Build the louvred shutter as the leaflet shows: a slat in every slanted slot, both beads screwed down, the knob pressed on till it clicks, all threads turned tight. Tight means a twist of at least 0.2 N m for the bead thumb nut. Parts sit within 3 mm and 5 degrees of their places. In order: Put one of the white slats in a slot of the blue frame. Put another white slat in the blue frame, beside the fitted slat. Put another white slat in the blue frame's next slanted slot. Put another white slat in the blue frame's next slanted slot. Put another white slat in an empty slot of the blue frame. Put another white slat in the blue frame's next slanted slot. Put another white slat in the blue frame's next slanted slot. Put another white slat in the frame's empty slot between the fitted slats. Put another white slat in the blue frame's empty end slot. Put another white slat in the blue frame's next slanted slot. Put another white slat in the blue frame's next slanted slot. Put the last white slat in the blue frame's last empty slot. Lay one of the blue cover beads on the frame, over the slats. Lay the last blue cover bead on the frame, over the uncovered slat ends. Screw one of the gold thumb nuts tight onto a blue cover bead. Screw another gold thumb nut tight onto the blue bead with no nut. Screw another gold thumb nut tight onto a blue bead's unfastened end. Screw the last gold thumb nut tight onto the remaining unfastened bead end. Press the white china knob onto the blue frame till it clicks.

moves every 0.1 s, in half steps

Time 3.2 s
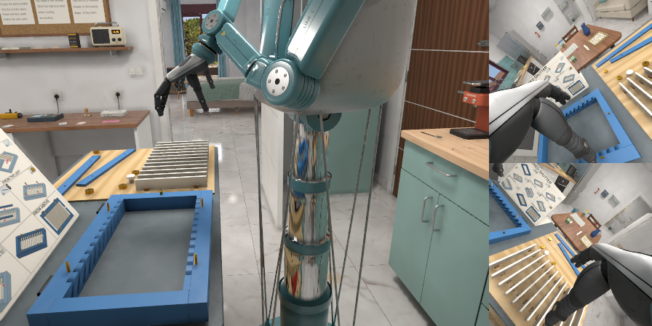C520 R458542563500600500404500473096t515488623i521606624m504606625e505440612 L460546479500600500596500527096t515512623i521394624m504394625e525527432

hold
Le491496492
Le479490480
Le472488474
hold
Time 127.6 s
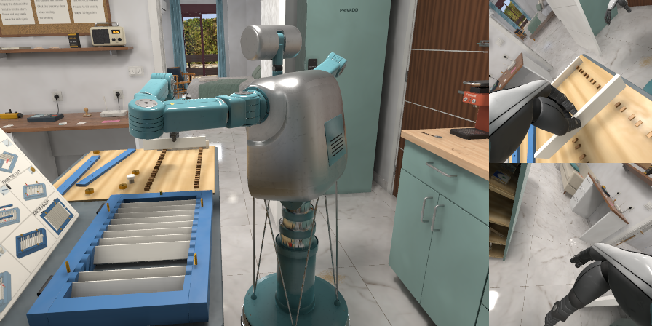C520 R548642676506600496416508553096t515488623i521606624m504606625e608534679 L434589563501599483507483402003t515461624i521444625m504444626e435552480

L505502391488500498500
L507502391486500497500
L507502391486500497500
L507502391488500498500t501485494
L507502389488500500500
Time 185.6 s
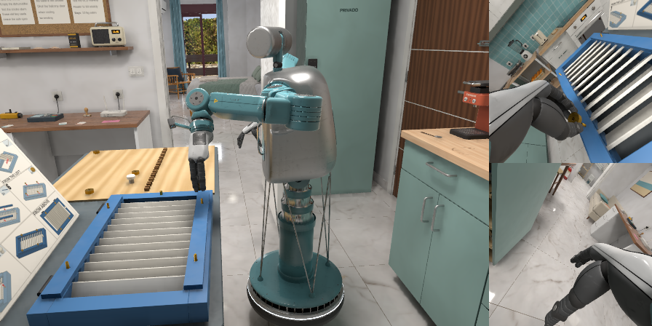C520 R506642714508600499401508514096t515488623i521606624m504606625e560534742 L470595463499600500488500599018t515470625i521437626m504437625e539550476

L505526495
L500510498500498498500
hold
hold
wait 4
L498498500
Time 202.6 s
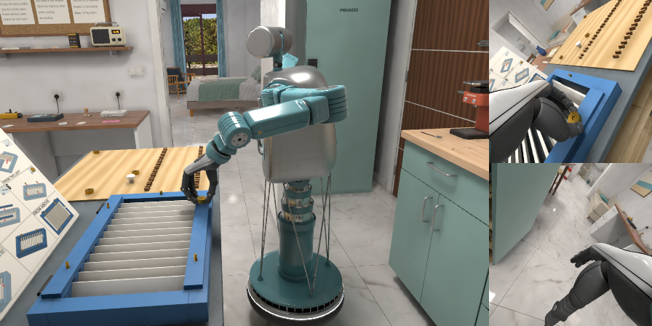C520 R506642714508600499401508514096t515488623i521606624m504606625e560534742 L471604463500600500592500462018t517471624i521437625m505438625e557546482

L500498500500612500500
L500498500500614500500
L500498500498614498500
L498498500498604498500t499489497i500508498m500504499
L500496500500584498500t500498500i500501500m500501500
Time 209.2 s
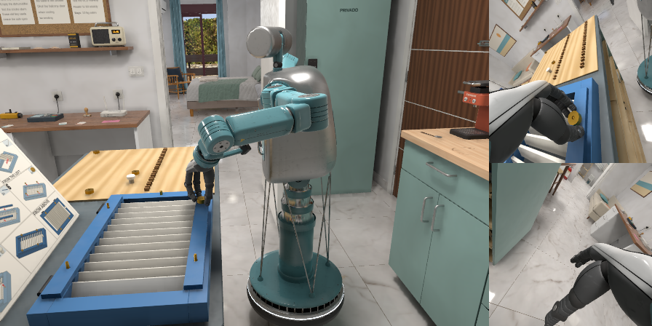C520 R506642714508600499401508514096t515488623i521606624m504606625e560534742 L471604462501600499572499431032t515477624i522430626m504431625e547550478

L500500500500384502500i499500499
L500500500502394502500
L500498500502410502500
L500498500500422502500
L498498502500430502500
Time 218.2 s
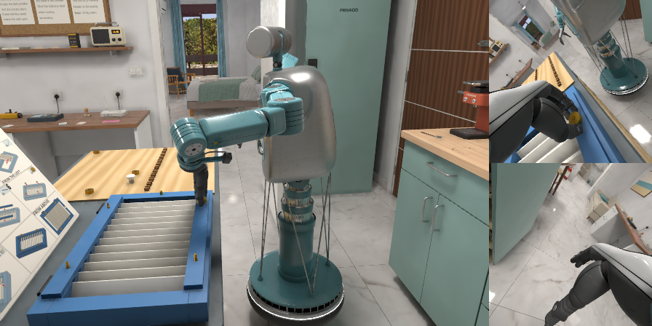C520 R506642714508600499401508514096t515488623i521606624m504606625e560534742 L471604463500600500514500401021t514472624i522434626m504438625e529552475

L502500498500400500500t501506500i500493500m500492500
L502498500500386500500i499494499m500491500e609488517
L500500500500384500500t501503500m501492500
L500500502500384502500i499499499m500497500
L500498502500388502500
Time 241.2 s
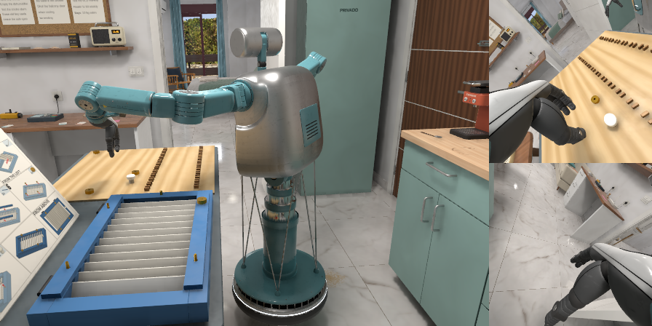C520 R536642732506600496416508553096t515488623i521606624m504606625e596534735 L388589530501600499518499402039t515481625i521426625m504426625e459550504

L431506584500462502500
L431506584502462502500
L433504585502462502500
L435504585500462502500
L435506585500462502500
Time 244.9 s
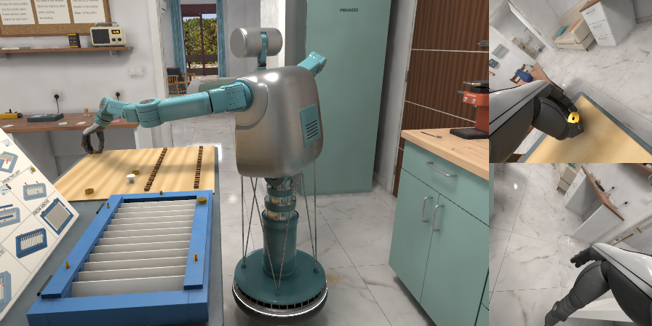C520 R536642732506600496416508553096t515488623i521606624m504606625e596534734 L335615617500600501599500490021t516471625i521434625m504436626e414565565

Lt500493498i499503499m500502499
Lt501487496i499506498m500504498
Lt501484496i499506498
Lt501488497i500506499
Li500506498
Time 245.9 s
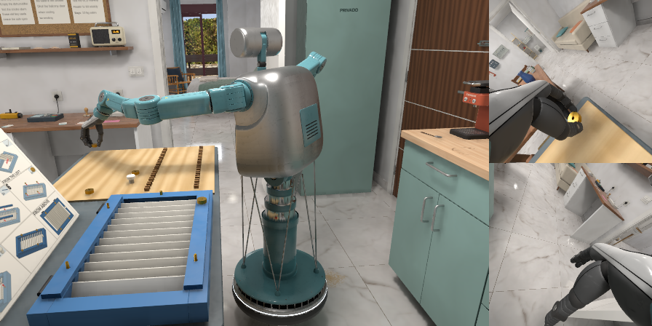C520 R536642732506600496416508553096t515488623i521606624m504606625e596534734 L335605617500600501599500490018t516469624i521435625m503436625e414561565

L524414460498488500500
L542442433500478500500m501505498e514474425
L552472412500472500500t501487496i499508498
L559492405500470498500t501486496i499509498m501506498
L561500404500470498500t501485495
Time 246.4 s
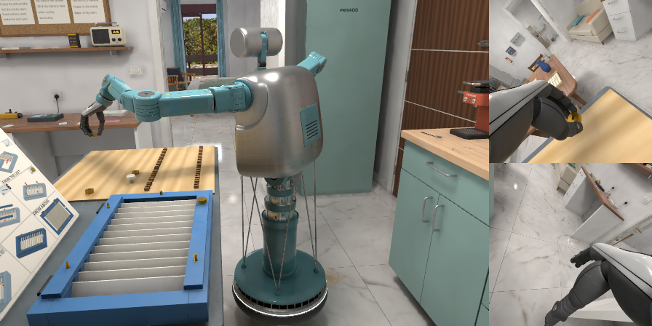C520 R536642732506600496416508553096t515488623i521606624m504606625e596534735 L346591599499600500600501509018t516469624i521435625m504436625e418556546

L561500404500470498500i499509497
L559502404498468498500
L559502404498468498500
L559502404500470498500
L562500402500470498500
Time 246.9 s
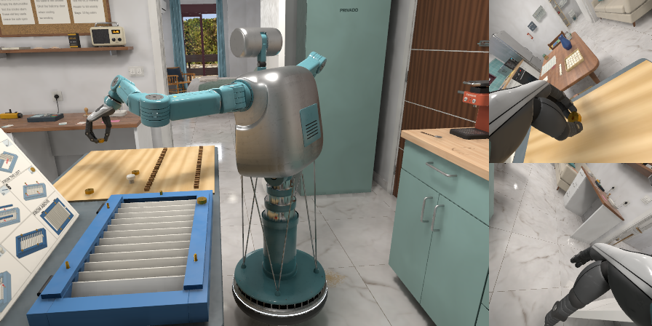C520 R536642732506600496416508553096t515488623i521606624m504606625e596534735 L362591574499600500593501536018t516469624i521435625m504436625e430556526

L562502402500468498500
L561502404500468498500
L559500404498470498500
L559500404498470498500
L559500404500468498500e572494453
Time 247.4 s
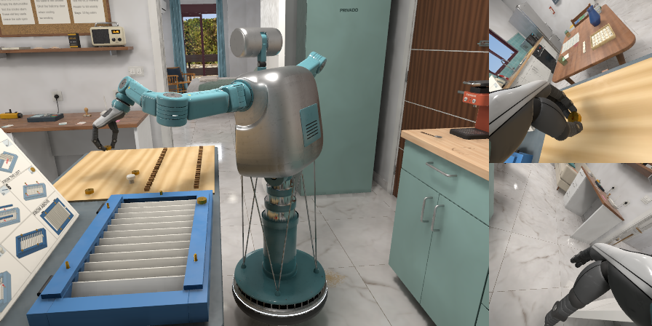C520 R536642732506600496416508553096t515488623i521606624m504606625e596534735 L378591548500600500579500561018t516469624i521435625m504436625e448552510

L561500404500468498500t500491497i500506498m500505498
L561500406500470500500t500490497i500507498
L559500404498470500500i500506498
L557500403498470498500i500506499
L555500403500468498500
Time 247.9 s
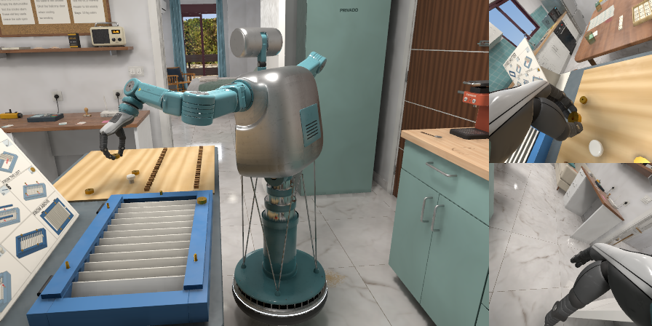C520 R536642732506600496416508553096t515488623i521606624m504606625e596534734 L394591523500600500559500581018t515469624i521435625m503436625e469550501

L552500400500468500500e568498487
L546500397500468500500e563502490
L540500396500468500500e552500494
L535500395498466500500e537500497
L527498391498466500500i499506498e525496499
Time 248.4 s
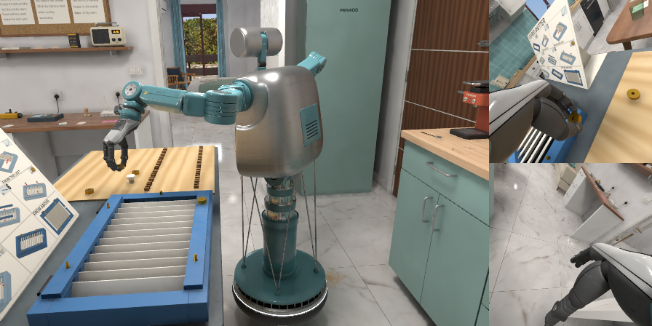C520 R536642732506600496416508553096t515488623i521606624m504606625e596534735 L406591495500600500532500595018t515469624i522435625m503436625e485550498

L519498390498466500500t501488497i499507498e510496500
L511500388498466500500t501487496i499508497m501505498
L503502389500466500500t501485496i499509497m501506498
L500508394500468500500
L500516406498472500500
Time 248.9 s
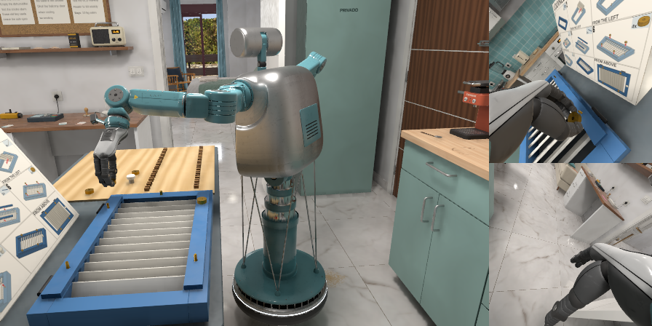C520 R536642732506600496416508553096t515488623i521606624m504606625e596534735 L409592466500600501502499600018t515469624i521436625m504436625e482549499

L500530439498482500500
L497536473498492502500
L497526493
L498510500498500500500t501488496i499507498m500505498
Lt500490497i500505498
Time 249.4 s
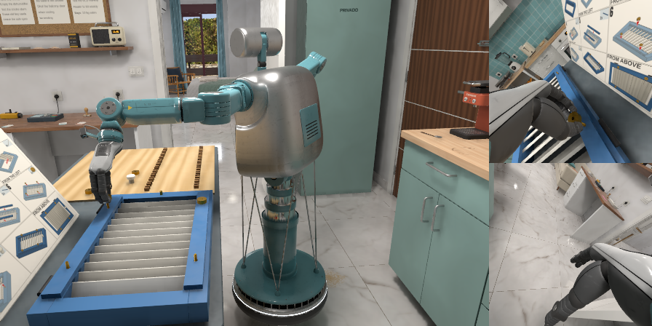C520 R536642732506600496416508553096t515488623i521606624m504606625e596534735 L409598457500600500493500600018t515469624i521436625m504436625e479550499

hold
Li500506499
hold
hold
L499504504
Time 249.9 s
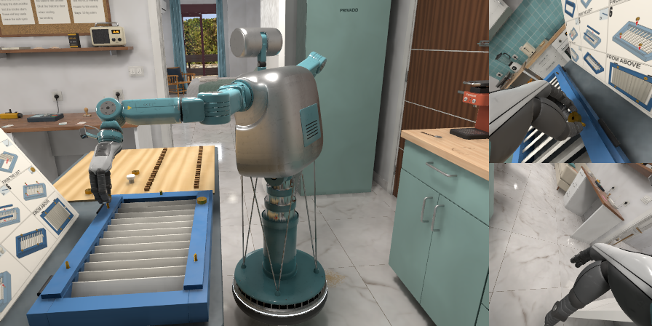C520 R536642732506600496416508553096t515488623i521606624m504606625e596534735 L409598457500600500493500600018t515469624i522435625m503436625e479550499

L499508506
L499510506
L499510504
L500510502
L500510500
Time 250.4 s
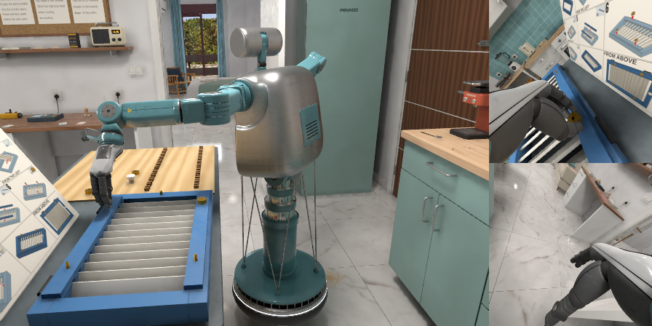C520 R536642732506600496416508553096t515488623i521606624m504606625e596534735 L409601459500600500493500600018t515469624i522435625m503436625e479550499

hold
L500502500
hold
hold
L502506498t501488497i499508498
L502510498500502500500i499508497m501505498
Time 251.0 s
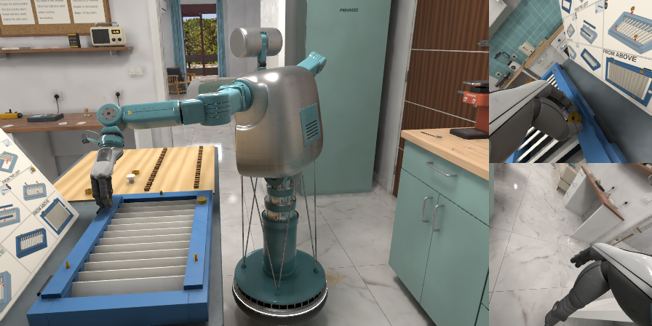C520 R536642732506600496416508553096t515488623i521606624m504606625e596534735 L409602459500600500493500600018t515469624i521436625m503437625e479551499

L500508498500522500500
L500502498500548500500t501487496e544506496
L502500498500576500500t501484496i499508498
L502502498500596500500t501482494i499509497m501505498
L502500498500602500500t501480494i499510497m500506498
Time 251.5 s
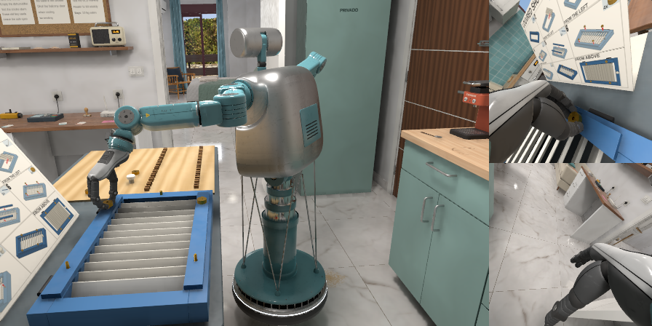C520 R536642732506600496416508553096t515488623i521606624m504606625e596534734 L409603459501600500551500586018t517469624i521436625m504437625e491552498

L500502498502598500500t500481494
L500500498502592502500i500511497
L500500498500590502500t499481494
L498500498500590502500
L498500498500592500500
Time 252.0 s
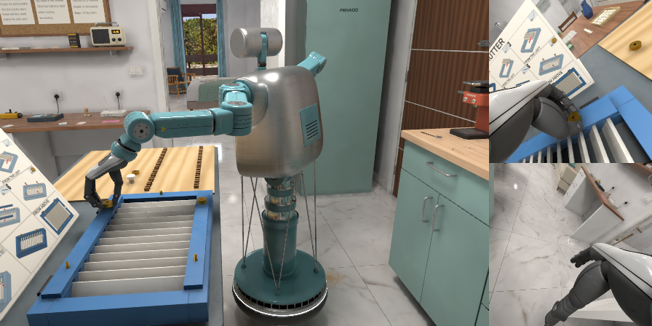C520 R536642732506600496416508553096t515488623i521606624m504606625e596534734 L409603459501600500598500520017t517469624i522436625m503438625e495558498

L498502498500592500500t499485495i499509497m501504498
L498502498500582500500t499494498i499503499m500502499
L498500498502564500500t500501500i500499500m500499500
L498500500500524500500t500501500i500499500m500499500
L498500500500484500500t499502500i500499500m500498500
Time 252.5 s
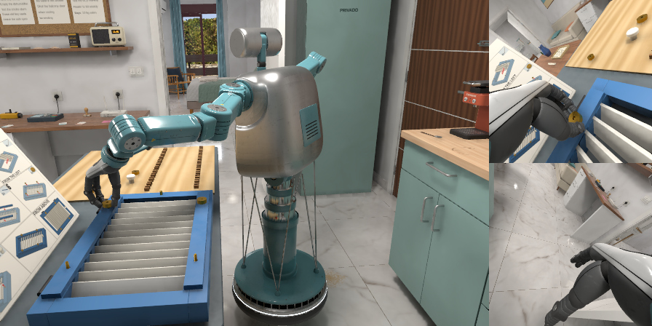C520 R536642732507600496416508553096t515488623i521606624m504606625e596534734 L409603458500600500596500472021t518472625i522434625m503437625e479560499

L500500498500444500500t499501500i500498500m500497500
L500500500500418500500t499505500i500495500m500494500
L502500502500408500500t498506499i500494500m500494500
L500500502500410502500t498505500i500496501e551460502
L500500502502412502500t498502500i499499500m501498501e524466501
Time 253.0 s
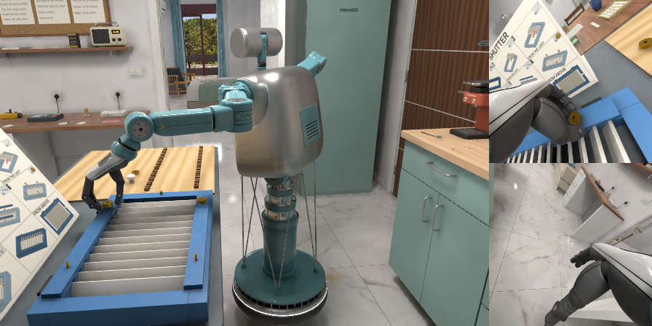C520 R536642732506600496416508553096t515488623i521606624m504606625e596534734 L409603458501600499590499543033t516478624i522428626m503430625e495555498

L498500502502410502500
L498500500500410502500e480476498
L498500502500404500500t500494500i500505500m500505500
L500500500500394500500i500504500
L500500500498400500500t500494500i500504500m500505500
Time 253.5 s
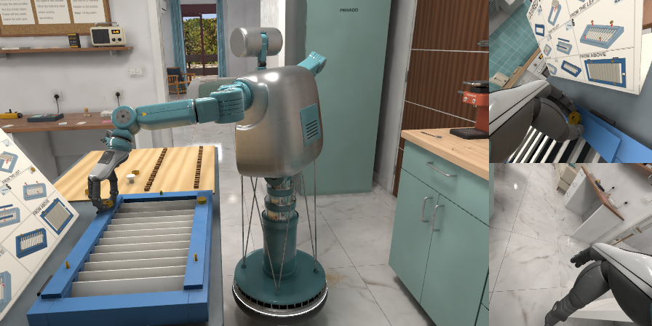C520 R536642732506600496416508553096t515488623i521606624m504606625e596534735 L409603458500600500524500597025t515473625i521433625m504434625e489549498

L498498498498420502500t500495500i500505500m500505500
Lt499500500m500505500
L500500500500510500500i500504500m500505500
L502500500500556498500i500499500m500506500
L502502500502588498500t501490498i500504499m500502499e568510497
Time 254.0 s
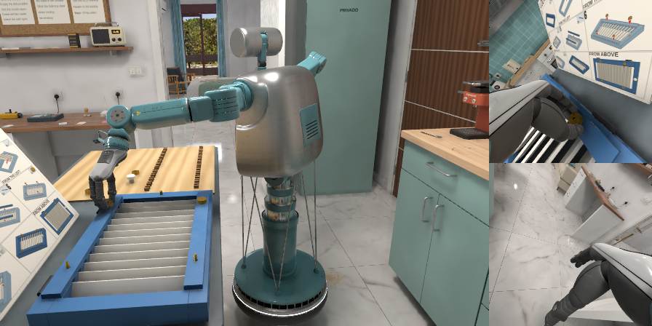C520 R536642732506600496416508553096t515488623i521606624m504606625e596534735 L409603458501600500525500597021t515474625i521435626m504440626e485548498

L500502502502600500500t502483495i500509497m500502498
L500500502502596500500t502477493i499514496m500504497
L500500500500592500500t502480493
L498500500500590502500t501481494m501506497
L500500500500588502500
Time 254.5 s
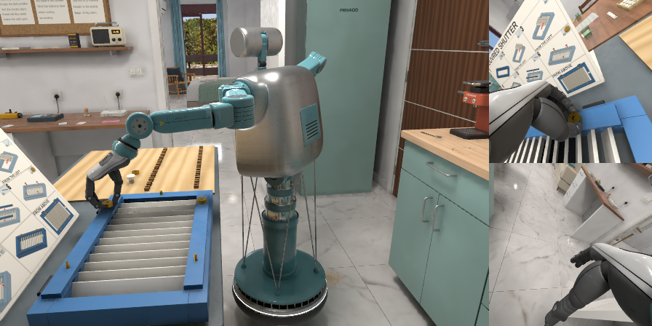C520 R536642732506600496416508553096t515488623i521606624m504606625e596534735 L409603458500600500590500544018t515470624i521436626m504439625e496553499

L498500498500588500500i500514495m501506498
L498500500500592498500
L500500500498590500500t501488497i499508498m500503499
L500500500498576500500t500498500i499501500m500500499
L500498500500550500500t500501500i499499500m500499500
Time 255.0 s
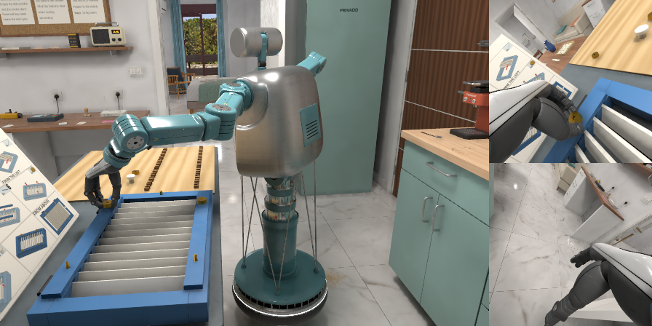C520 R536642732506600496416508553096t515488623i521606624m504606625e596534735 L409603458499600500596501472020t516472625i521435626m504439625e482560499

L500500500500508498500t499501500i500498500m500498500
L500500500498468498500t499501499i500498500m500497500
L502500500498432498500t499501499i500497500m500497500
L502500500500412500500t499505500i500495500m500493500
L502500502500410502500t500504500
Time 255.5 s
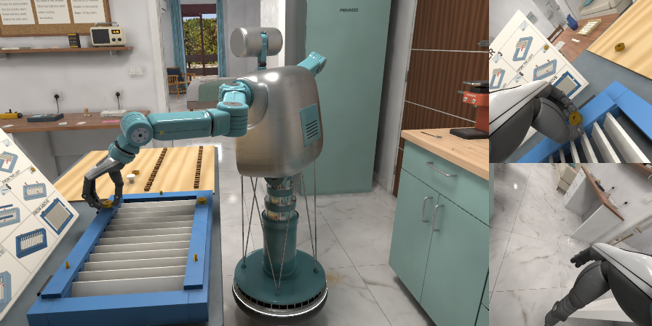C520 R536642732506600496416508553096t515488623i521606624m504606625e596534735 L409603458501600499598499519029t515476624i521431626m504433625e491558498

L500500502500414502500m500495500
L500500502502414500500e512458502
L500500500502412500500
L498500500500408502500t500498500i500503499m500501500e475472501
L498500500500402502500t500495500i500506499m500504500
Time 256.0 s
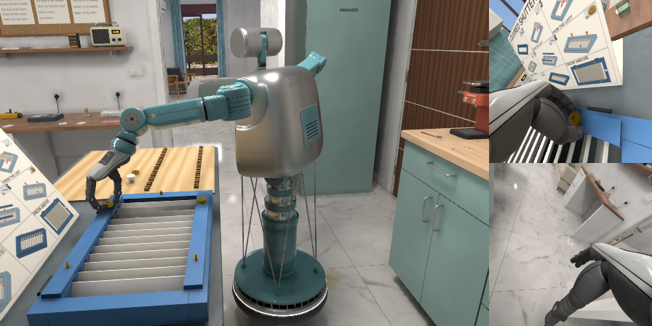C520 R536642732507600496416508553096t515488623i521606624m504606625e596534734 L409603458501600500554500584031t515476624i521430625m504430625e494547499

L498500500500394502500i500506500
L498500500500406500500t500496500m500504500
L500500500500428500500t500496500i500504500m500504500e440506503
L500500500500476500500t500501500i500505500m500504500
L500500500500526500500i500501500m500504500
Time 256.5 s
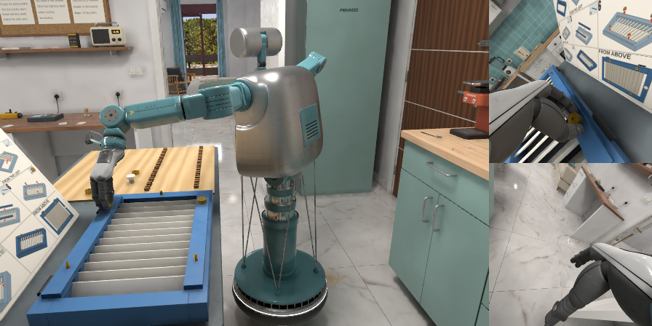C520 R536642732506600496416508553096t515488623i521606624m504606625e596534735 L409603458500600500503500600022t515473624i521436626m504437625e480546499

L502500500500566498500m500504500
L502500500500592500500m500504500
L500500500500598500500t500497500i500504499m501500500e565512500
L500500502500594500500t501489498i499509498m500502499
L498500502500588500500t501482495i499513496m500504498
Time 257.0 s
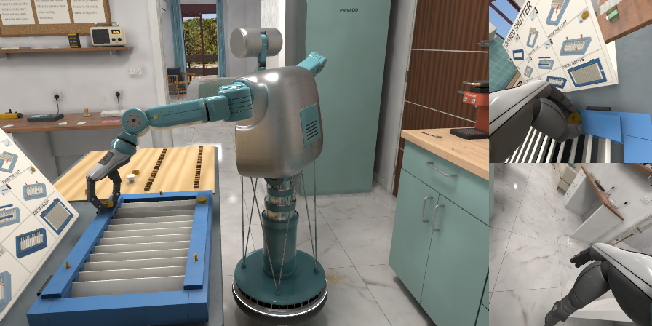C520 R536642732506600496416508553096t515488623i521606624m504606625e596534734 L409603458501600500574500568019t515472624i521436626m504439625e494548499

L500500500502584500500t502481494i499514495m500506497
L500500500502584500500t502481494i500515495m501506497
L500500500500588500500
L500498500500592500500m500505498
L500498500500588500500t501490497i499508498m500503499
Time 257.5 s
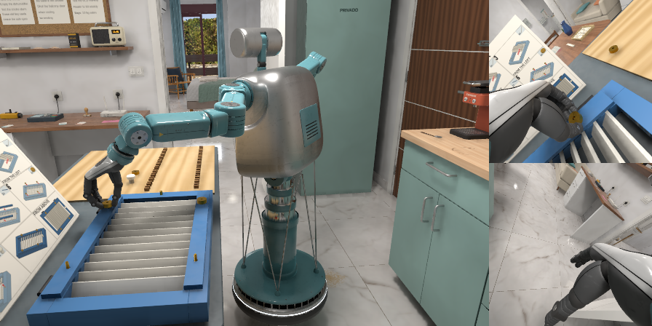C520 R536642732506600496416508553096t515488623i521606624m504606625e596534734 L409603458501600501600500495017t515471624i522437625m504440624e490558498

L500500500498574502500t500499500i499501500m500501500
L500498502498552502500t500501500i499499500m500499500
L502498500498526500500t499501500i500499500m500498500
L500500500t499502500i500498500m500497500
Lt500502500i500498500m500497500
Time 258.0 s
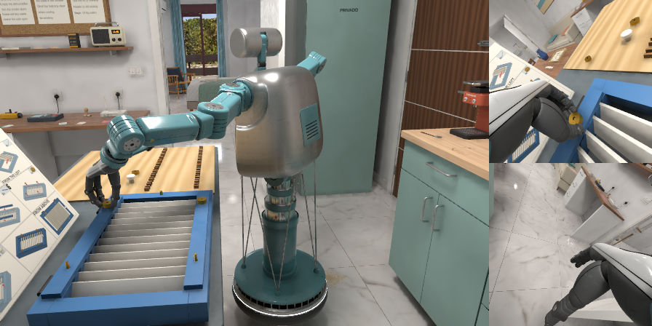C520 R536642732506600496416508553096t515488623i521606624m504606625e596534734 L409603458500600500593500464023t515474624i521434626m504437625e477559499

L500500500500500498500t500506500i500494499m500492500
Lt500504500
Lt500502500i500496500
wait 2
Lm500499501
L502500498
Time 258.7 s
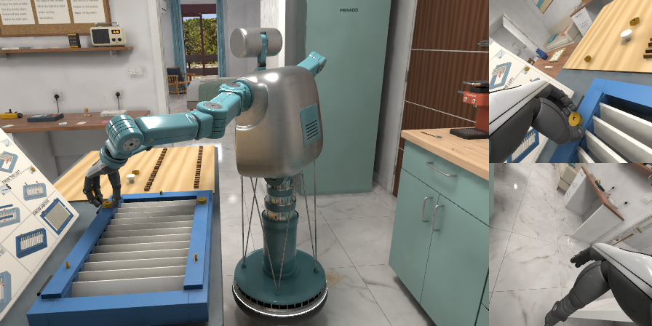C520 R536642732506600496416508553096t515488623i521606624m504606625e596534734 L409603458500600500593500464033t515477624i521429626m504429625e476559499

hold
hold
hold
L500502500500484500500
L500502500500464500500
L502500500500440500500
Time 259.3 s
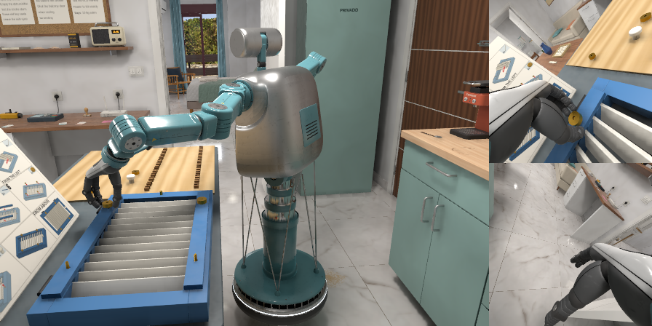C520 R536642732506600496416508553096t515488623i521606624m504606625e596534734 L409603458501600500597500476033t515477624i521429626m504429626e481559499

L502500500500420500500e584472496
L500500502500412502500
L500500502500414502500
L500500502500418502500
L500500502500420502500e499448506
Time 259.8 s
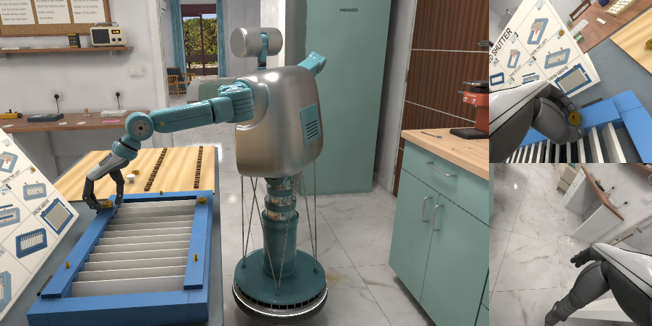C520 R536642732506600496416508553096t515488623i521606624m504606625e596534735 L409603458501600499587499549033t515477624i521429626m504429626e496547499

L498500502502418502500e487474504
L498498500502416502500t500497500i500504500m500504500
L498498498500406500500t500495500i500506500m500506500e449486500
L500500500500396500500i500506500
L498500500498410502500t500496500i500506500m500506500
